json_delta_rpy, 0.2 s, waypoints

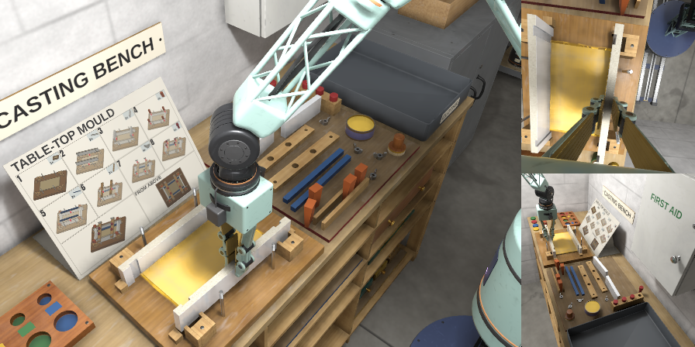R 545 523 107, 0 4 -100, -100 3 0, 17. Camera 85 977 996, 47 -54 -70, -76 -65 0

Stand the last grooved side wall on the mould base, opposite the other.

{"arm": {"position": {"x": 0.2, "y": -2.7, "z": -3.9}, "rotation": {"roll": -0.3, "pitch": 0.1, "yaw": 0.0}, "grip": 0.06}}
